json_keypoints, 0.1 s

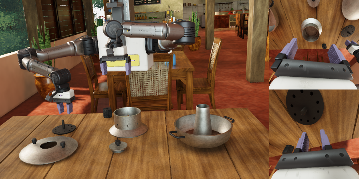R 480 -184 76, 0 0 -100, 2 -100 0, 36. L 565 135 293, 0 0 -100, 0 -100 0, 94. Base. Camera 1611 530 526, -92 -28 -27, -27 96 -7
{"right": {"points": [480.0, -183.8, 196.4, 479.7, -155.9, 76.3, 481.0, -212.3, 76.5]}, "left": {"points": [565.1, 134.8, 413.1, 565.2, 77.8, 293.1, 565.2, 191.8, 293.1]}, "base": [0.0, 0.0, 0.000]}

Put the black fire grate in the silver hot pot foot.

{"right": {"points": [495.3, -180.2, 203.4, 494.9, -152.3, 83.3, 496.3, -208.8, 83.5]}, "left": {"points": [565.2, 134.8, 413.1, 565.3, 77.8, 293.1, 565.2, 191.8, 293.1]}}
